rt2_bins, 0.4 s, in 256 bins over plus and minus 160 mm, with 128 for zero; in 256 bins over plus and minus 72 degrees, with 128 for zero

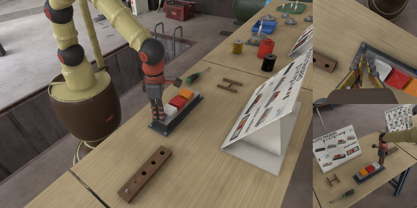R 615 -22 64, 1 0 -100, -48 88 0, 8. Base. Camera 1005 -461 628, -51 56 -65, 78 62 -8

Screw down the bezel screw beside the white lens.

0 129 128 128 128 128 125 231 128 128 128
